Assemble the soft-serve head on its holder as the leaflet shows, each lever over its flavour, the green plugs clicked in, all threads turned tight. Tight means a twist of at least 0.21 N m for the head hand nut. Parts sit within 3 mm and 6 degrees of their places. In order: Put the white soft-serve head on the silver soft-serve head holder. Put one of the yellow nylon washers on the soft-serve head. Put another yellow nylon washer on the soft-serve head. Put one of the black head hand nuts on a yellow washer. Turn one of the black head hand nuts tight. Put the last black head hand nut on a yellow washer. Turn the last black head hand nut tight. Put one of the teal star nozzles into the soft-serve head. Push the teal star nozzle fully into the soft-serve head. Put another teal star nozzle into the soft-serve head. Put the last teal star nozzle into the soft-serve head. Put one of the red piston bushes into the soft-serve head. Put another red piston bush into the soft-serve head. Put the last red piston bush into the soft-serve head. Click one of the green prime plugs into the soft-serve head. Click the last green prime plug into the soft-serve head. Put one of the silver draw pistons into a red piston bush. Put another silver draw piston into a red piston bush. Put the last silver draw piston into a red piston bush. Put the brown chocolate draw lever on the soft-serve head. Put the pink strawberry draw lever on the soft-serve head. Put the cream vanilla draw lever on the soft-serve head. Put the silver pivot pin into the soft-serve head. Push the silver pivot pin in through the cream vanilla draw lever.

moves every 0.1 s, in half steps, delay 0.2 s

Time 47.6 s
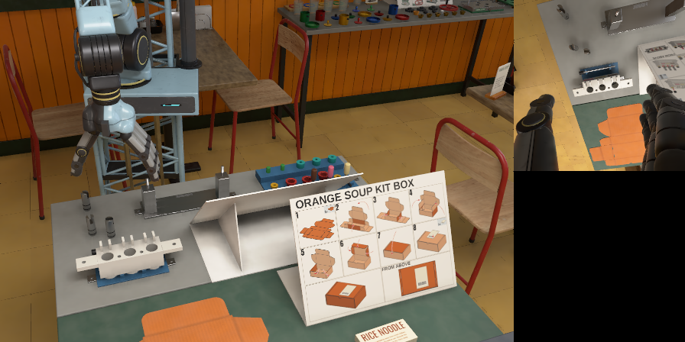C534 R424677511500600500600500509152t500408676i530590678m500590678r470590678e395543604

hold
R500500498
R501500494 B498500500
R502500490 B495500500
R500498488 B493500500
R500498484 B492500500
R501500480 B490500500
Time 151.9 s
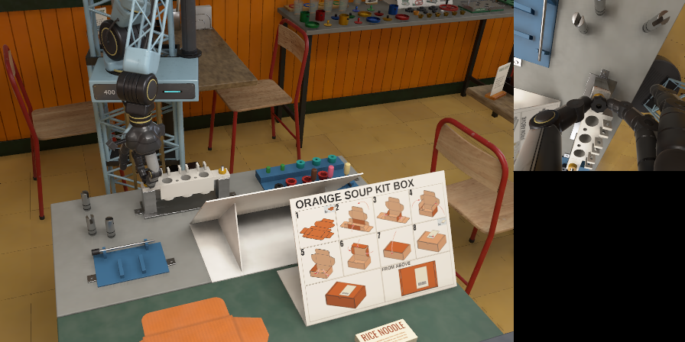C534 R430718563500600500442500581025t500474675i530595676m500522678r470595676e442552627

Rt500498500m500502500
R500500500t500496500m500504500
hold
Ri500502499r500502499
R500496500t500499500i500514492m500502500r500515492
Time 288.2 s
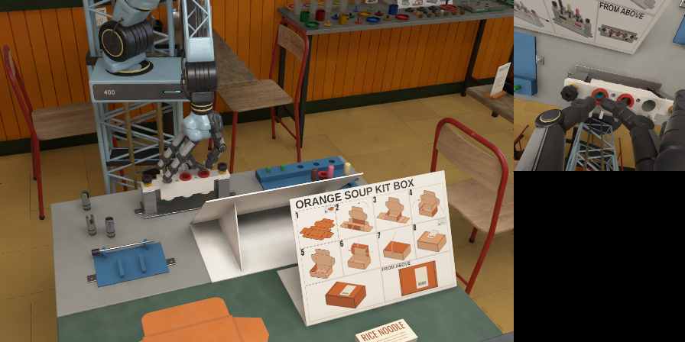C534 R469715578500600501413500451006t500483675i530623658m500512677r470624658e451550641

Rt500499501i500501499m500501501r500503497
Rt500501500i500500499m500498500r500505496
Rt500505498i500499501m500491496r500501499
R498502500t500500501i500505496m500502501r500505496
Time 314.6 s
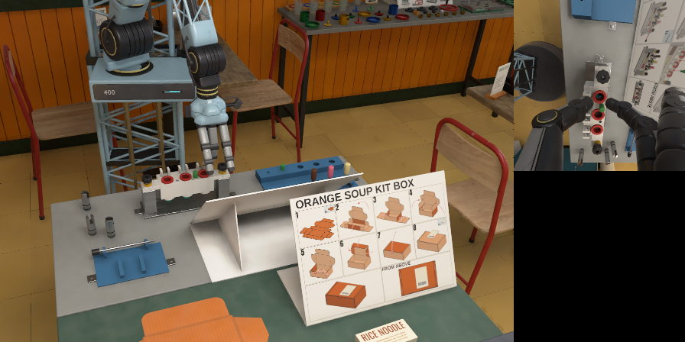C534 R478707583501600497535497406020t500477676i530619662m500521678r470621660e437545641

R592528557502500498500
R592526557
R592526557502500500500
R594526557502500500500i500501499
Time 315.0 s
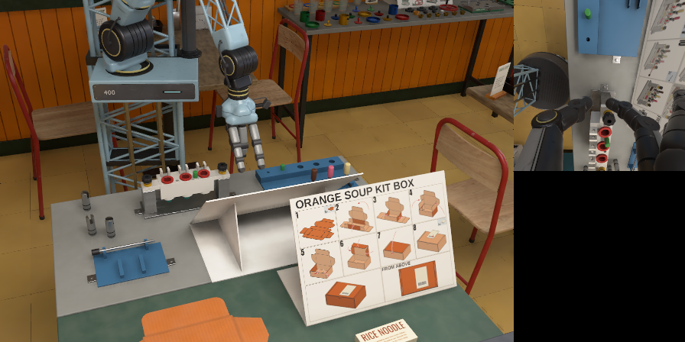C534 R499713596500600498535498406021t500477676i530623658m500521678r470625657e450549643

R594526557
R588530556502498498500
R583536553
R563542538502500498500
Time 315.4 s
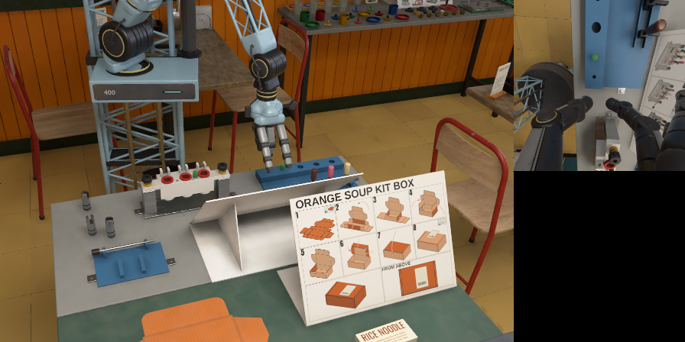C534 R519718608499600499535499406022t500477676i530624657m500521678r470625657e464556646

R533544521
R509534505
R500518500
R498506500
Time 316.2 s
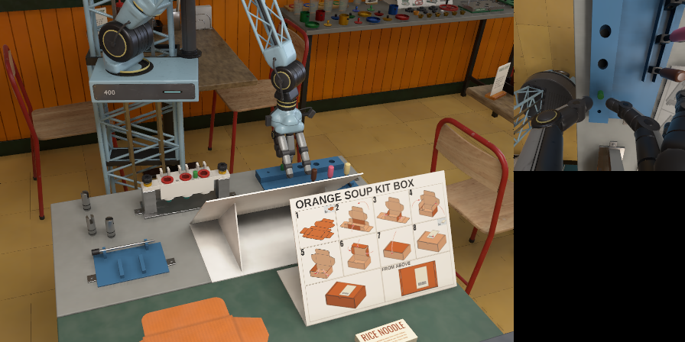C534 R530729615500600500535500406022t500477676i530625657m500521678r470625657e473563646

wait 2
R500514498
R499530496
R501538496
R500534498
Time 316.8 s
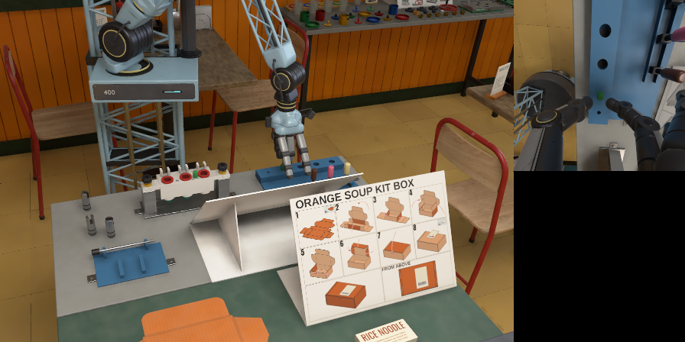C534 R530732615500600500535500406022t500477676i530625657m500521678r470625657e475565644

R498520500
hold
hold
Rt500501500m500500501
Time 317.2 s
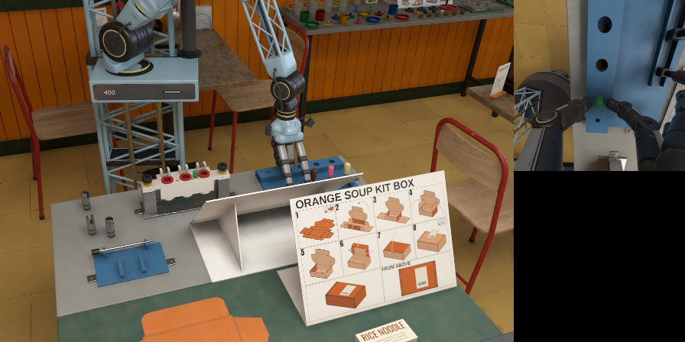C534 R530737615500600500535500406021t500477676i530625657m500521677r470625657e478568643

Rt500505500m500496501
hold
Rt500499500m500495500
Rt500499500m500495500
Rm500495500
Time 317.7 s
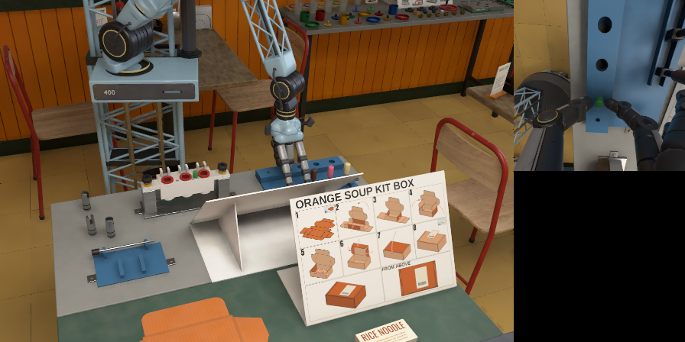C534 R530737615500600500535500406017t500478676i530625657m500518678r470625657e478567643

Rm500495500
Rm500495500
Rt500505498i500499501m500494498r500499501
Rt500514495i500495504m500483492r500496504
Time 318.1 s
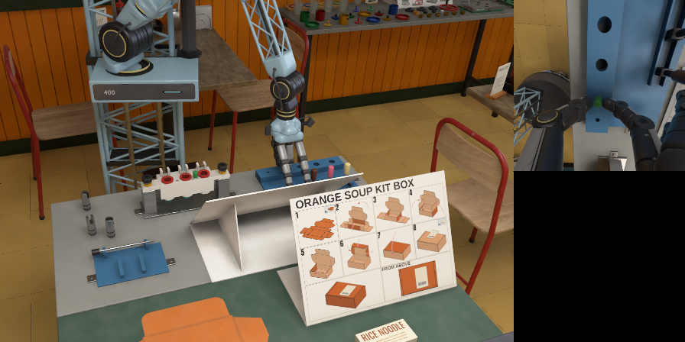C534 R530737614500600500535500406013t500477676i530625657m500513678r470625657e478568643

Rt500522491i500493506m500472485r500493506
Rt500524490i500492506m500469482r500491507
R500496500i500492506m500468482r500490507
R494478497498500500500i500492506r500494505
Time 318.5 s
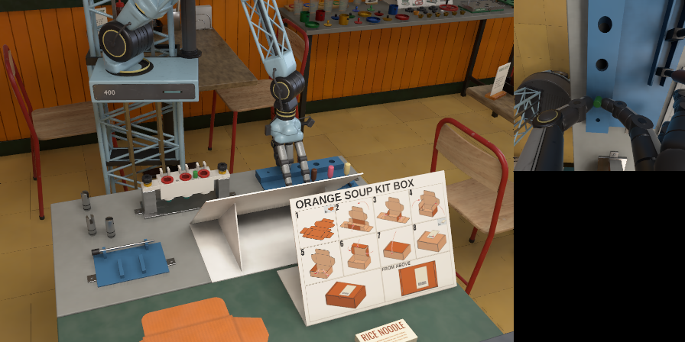C534 R530737615500600500535500406010t500478676i530620661m500512677r470619662e478568643

R485454492i500492505r500498502
R457440479i500492505
R429444461t500515494i500492505m500475487r500498501
R417446451t500511496i500492505m500480491
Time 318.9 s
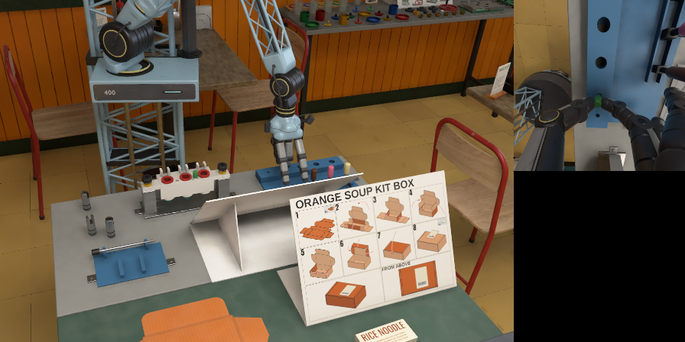C534 R528731613500600500535500406006t500481675i530610668m500511677r470609670e471562644

R414444452t500514495i500492504m500477489
R416444453t500516494i500491504m500473486r500503498
R416446453t500518492i500493504m500470483e433462504
R414448452t500520491m500467481
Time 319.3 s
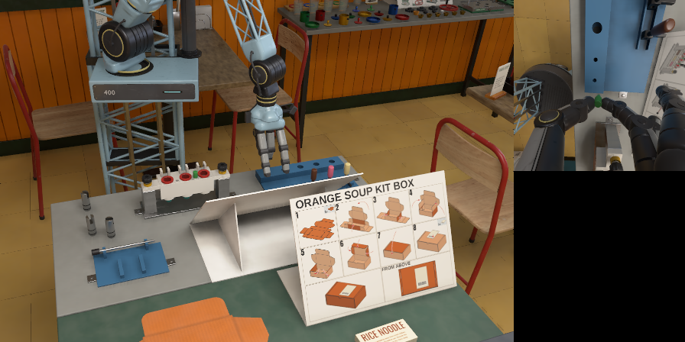C534 R510719603501600499535499406007t500481675i530600673m500512678r470603674e455552642

R412450452
R409456447
R409462447
R407472447498500502500
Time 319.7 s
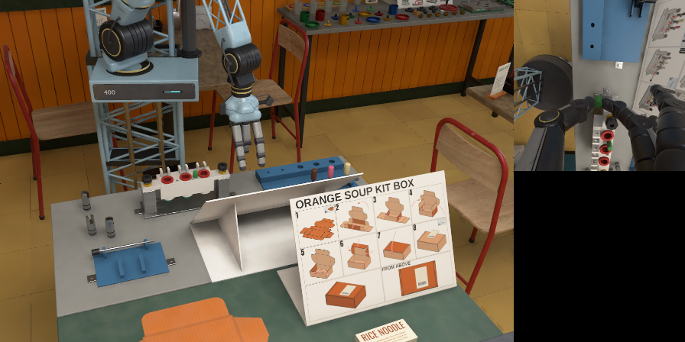C534 R491707593501600500535499406007t500482675i530595677m500512678r470604673e440545643

R405484447
R405502447t500517493m500470483
R407520447498500500500t500512496i500498500m500478489r500503498
R409530447496500499500t500508497m500482492
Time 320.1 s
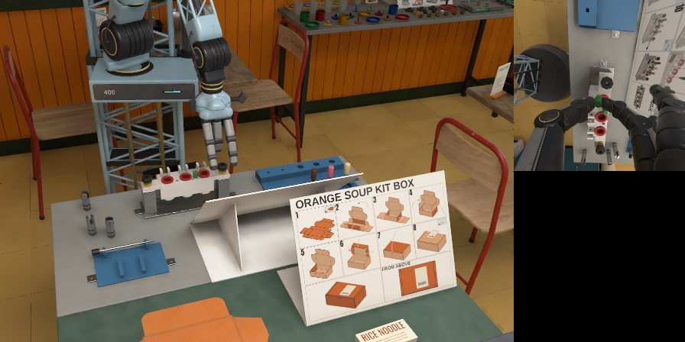C534 R471702581501600499535499406007t500482675i530595677m500512678r470604673e429542641

R414536452494502499500i500499500
R440536466t500511496i500501500m500479490
R470532483t500514495m500476488r500504497
R491522495t500516493i500501500m500473485
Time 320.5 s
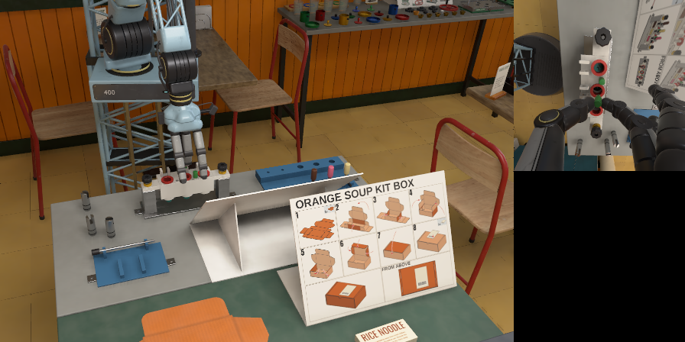C534 R452709570502600497534496406008t500481675i530593677m500512678r470604673e425544632

R498512500t500511496i500499500m500480490r500503498
Rt500508497m500484492
Rr500505497
Ri500501500
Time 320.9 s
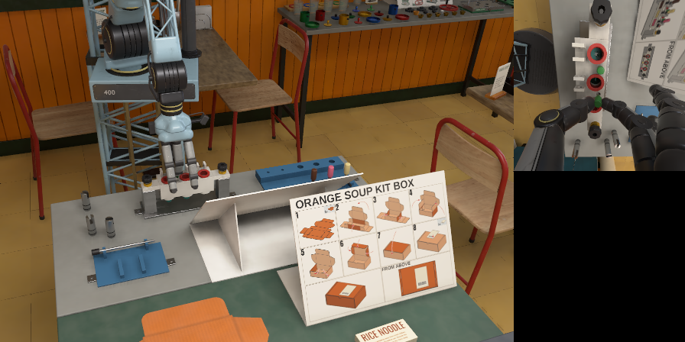C534 R450713569502600496534496406007t500481675i530593677m500512678r470602674e426546629

hold
hold
hold
hold
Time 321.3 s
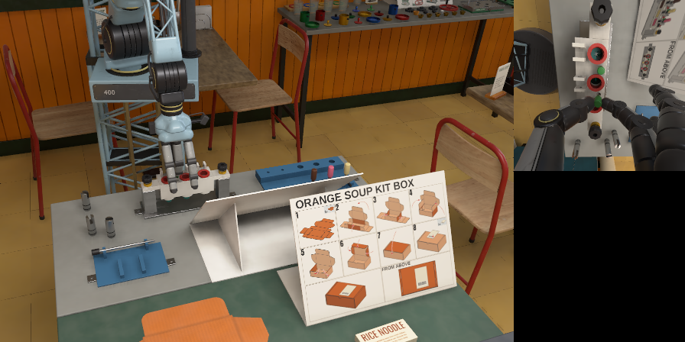C534 R450713569501600496534496406008t500481675i530594677m500512678r470607671e426546629

R498500498
R499502496
R499506496
R500508498
R500510498
R500512500
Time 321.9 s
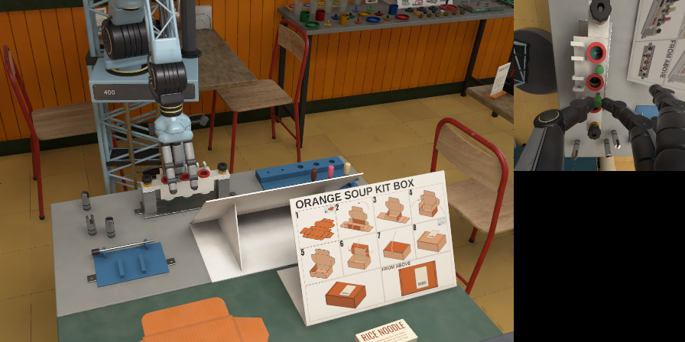C534 R450714568501600496534496406008t500481675i530594677m500512678r470607671e426546628

R498512500
R498510500
R500500500t500511496i500501499m500479490
Rt500512496
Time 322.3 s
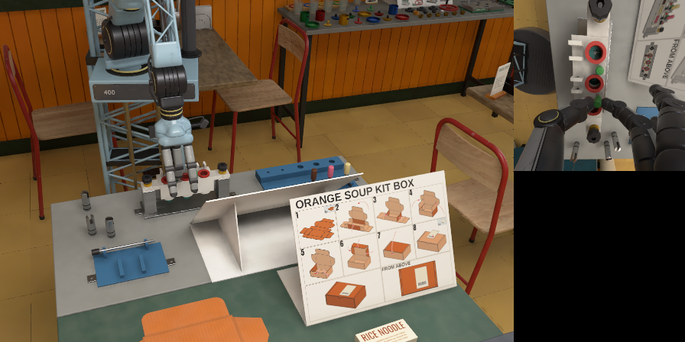C534 R450716568501600496534496406008t500480675i530594677m500511677r470607671e427547626

hold
hold
hold
hold
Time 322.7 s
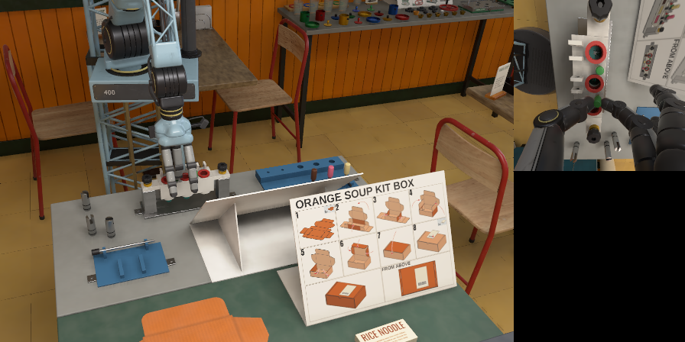C534 R450716568501600496534496406007t500480675i530595676m500511677r470607671e427547627

R500492502t500509497i500499501m500485493
R500484502
R500486502
R500494500
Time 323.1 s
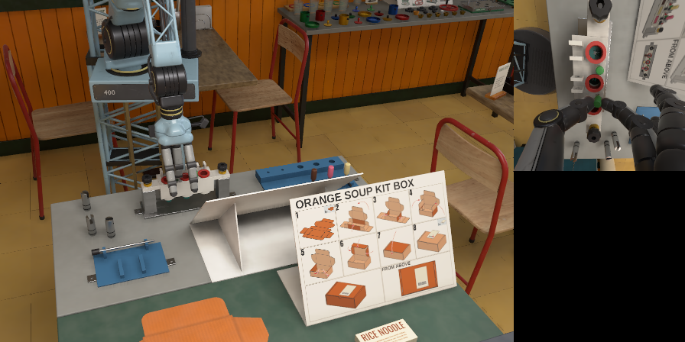C534 R450715568501600496534496406008t500480675i530594676m500511677r470607671e426546628

R500498498
hold
hold
hold
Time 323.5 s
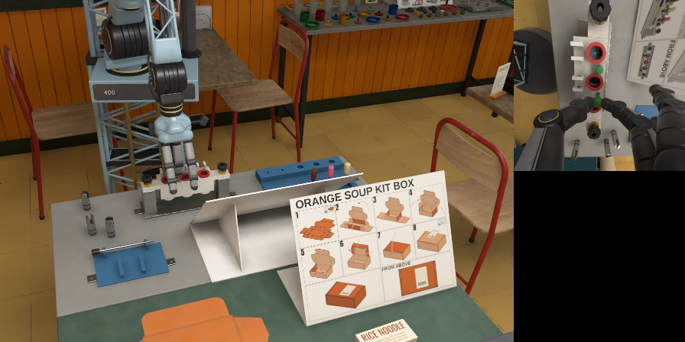C534 R450714568501600496534496406008t500480675i530594677m500511677r470607671e426546629

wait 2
R500502500502500500500
R500506500
R500510500
R500510500
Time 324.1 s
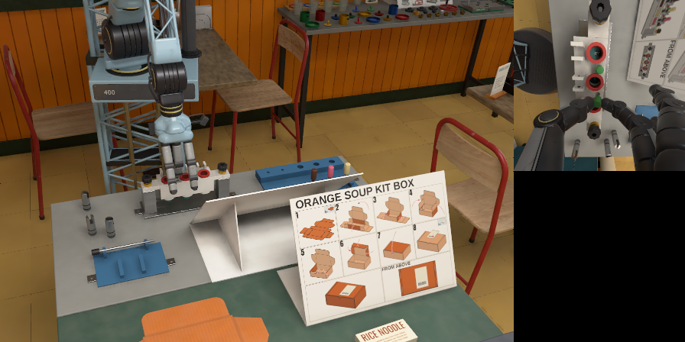C534 R450714568501600497534497406008t500480675i530594677m500511677r470607671e426546628

R498510500
R498510500
R500512500
R500512500
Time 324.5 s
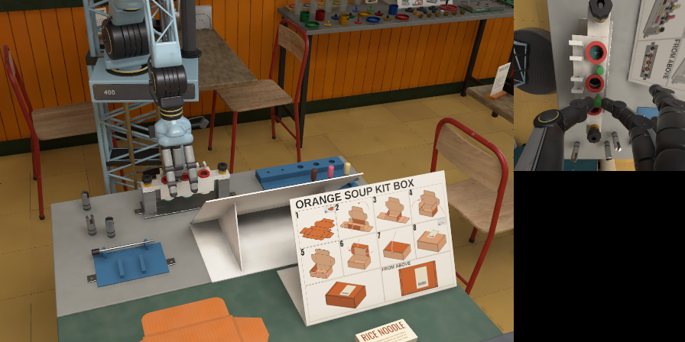C534 R450717568501600497534497406008t500480675i530594677m500511677r470607671e427547626

R500512500t500512496i500501499m500480491
R500510500t500514495m500476488
R500496500t500516494m500473486
hold
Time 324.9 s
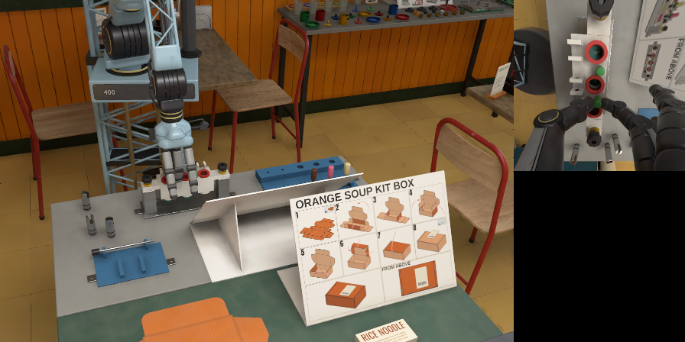C534 R450718568501600497534497406007t500480675i530594676m500511677r470607671e428548625

Rm500474486
hold
hold
hold
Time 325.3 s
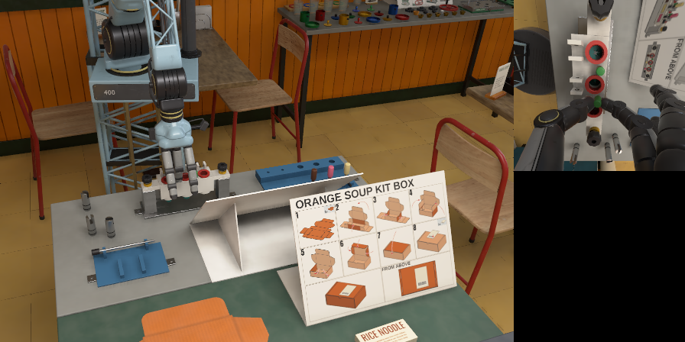C534 R450718568501600497534497406007t500480675i530595676m500511677r470607671e427548625

R500504500t500511496i500496502m500482491r500498501
R500508500t500508497i500497501m500485493r500499500
R500512500t500510497i500499501m500483493
R500516500t500512496m500480490r500499501
R500518500t500514495i500502499m500477488r500495502
R500516500t500516494m500474486r500496502
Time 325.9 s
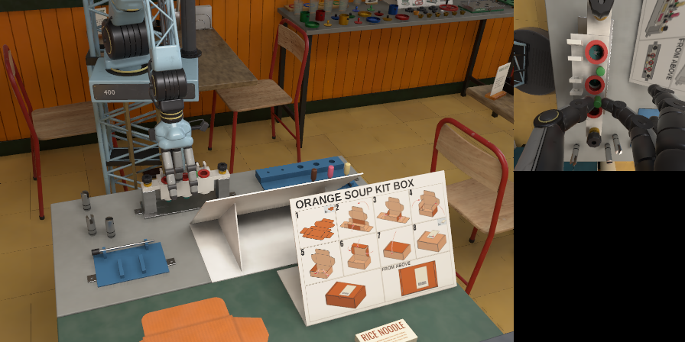C534 R450719568501600497534497406007t500480675i530593677m500511677r470606671e428549624

Rt500519492m500472485r500499500
Rt500521491m500469483r500497501
R500510500
R500504500r500496502
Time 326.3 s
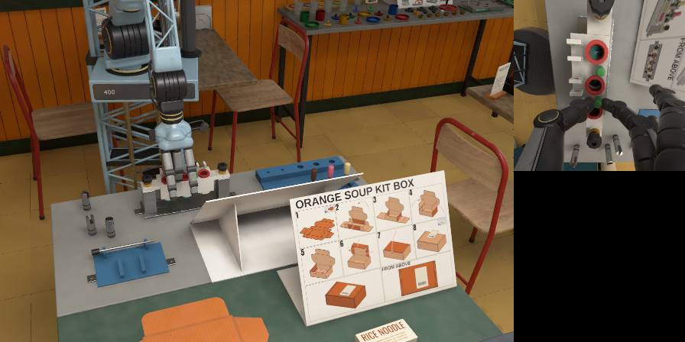C534 R450719568501600497534497406007t500481674i530594676m500511677r470602673e428549624

Rr500496502
R500504500
hold
hold
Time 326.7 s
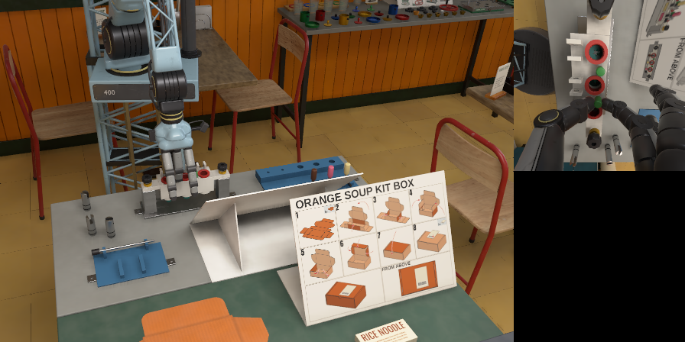C534 R450719568501600497534497406006t500481674i530594676m500511677r470597676e428549624

R500502500
hold
R500510500
R500516500
R500520500
R500522500
R500522498
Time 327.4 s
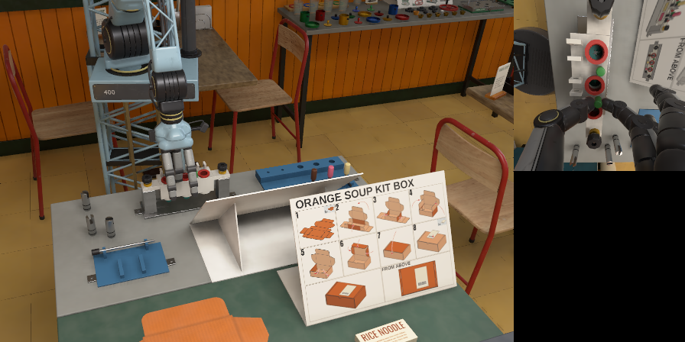C534 R450719568501600497534497406006t500482674i530594676m500511677r470596676e428549624

hold
R500514500
R500506500
R500504500
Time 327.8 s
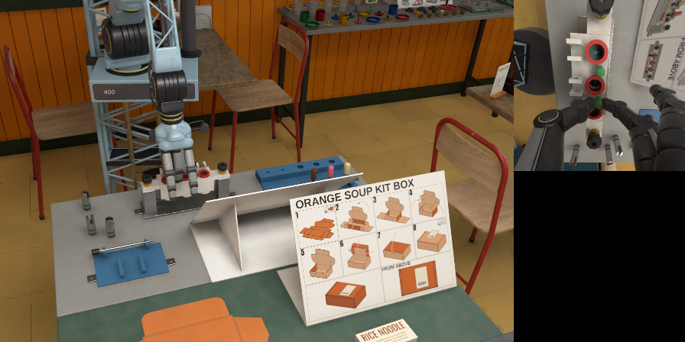C534 R450719568501600497534497406006t500482674i530594676m500511677r470596676e428549624

hold
hold
R500500500
R500496500
R500496500t500518492m500472485r500498500
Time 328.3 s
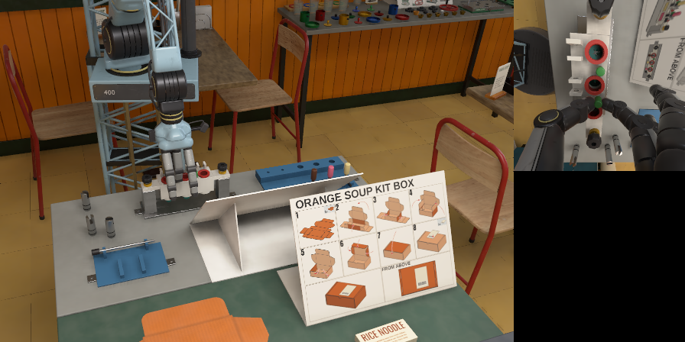C534 R450719568501600497534497406006t500482674i530594676m500511677r470596676e428549624

Rt500513496i500498501m500479491r500497501
Rt500509497m500486494r500497501
Ri500499501r500499500
Ri500501500
Rr500501500
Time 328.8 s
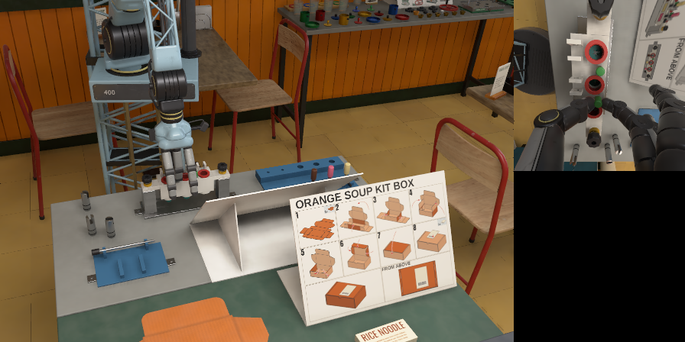C534 R450718568501600497534497406008t500481675i530594677m500512677r470592677e428548625

hold
R500502500
R500506500
R500514500m500483493r500501499
R500522500t500512495i500501499m500480491
R500526500t500514495m500477489
R500528500t500516494m500474487
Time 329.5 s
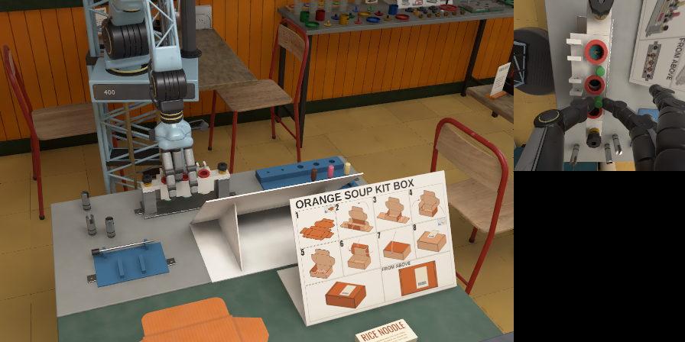C534 R450719568501600497534497406007t500482674i530594677m500512677r470594677e428549624

R500528500t500518493m500471485
Rt500519492m500468483
R500516498
R500504500
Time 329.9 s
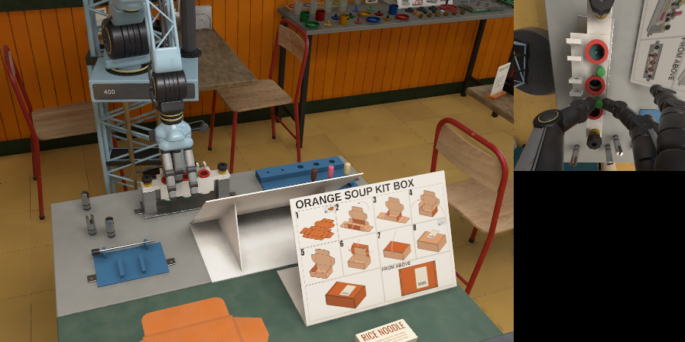C534 R450719568501600497534497406006t500482673i530595676m500512677r470595676e428549623

R500502500
hold
hold
R500500500
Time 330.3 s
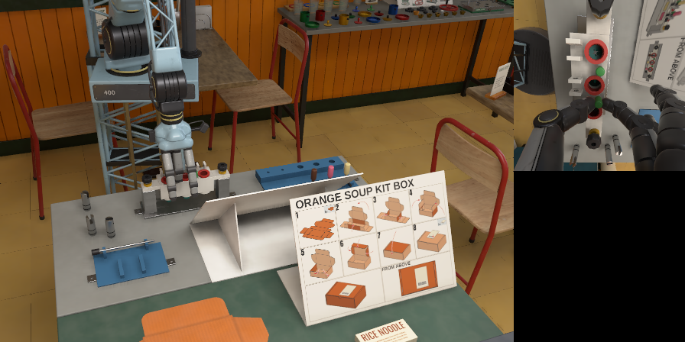C534 R450719568501600497534497406006t500482674i530595676m500512677r470595676e428549624

R500496500
R500496500t500518493i500499501m500471485r500499501
Rt500513496i500498501m500479491r500498501
R500498500t500508498i500497501m500486494r500497501
Ri500499500r500499500
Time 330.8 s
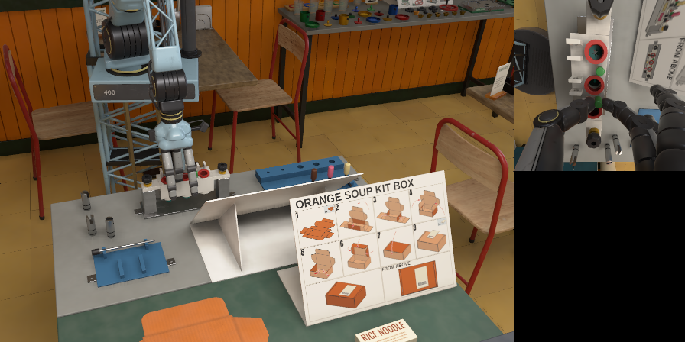C534 R450719568501600497534497406007t500482674i530595676m500512677r470594676e428548624

Rr500501500
Rt500509497i500502500
Rt500507498i500501500m500489496
Rt500502499i500499500m500496498r500499500
Rt500499500m500501500r500498500
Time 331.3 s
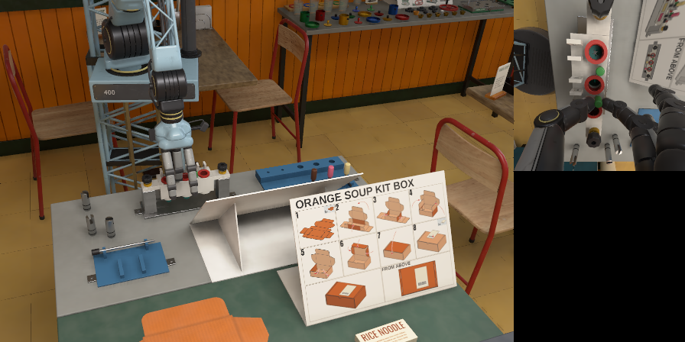C534 R450718568501600497534497406009t500481675i530593677m500513678r470593677e428548625

hold
Rt500499500
Rt500499500m500501500
Rt500498500i500502499m500502500r500503499
Rt500498500
Rt500498500
Rt500498500i500501500
Rt500498500
R500494502
R500488502t500498500
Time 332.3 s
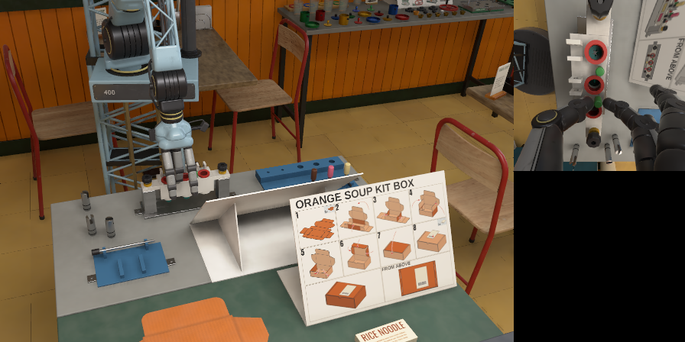C534 R450718568501600497534497406015t500478675i530595676m500516678r470594676e428548624

R500482502t500499500
R502480500t500500501i500530481m500498500r500530481
R502482500t500503501m500495500
R500486500
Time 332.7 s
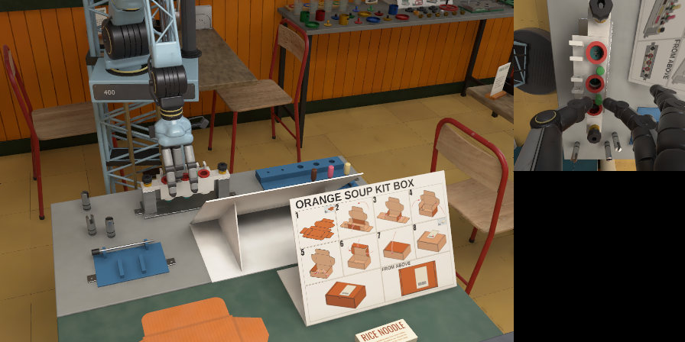C534 R450715569501600497534497406016t500476675i530601673m500516678r470601673e426547627

Rt500504500m500495500
Rt500505500m500495500
Rt500505500m500495500
Rt500505500
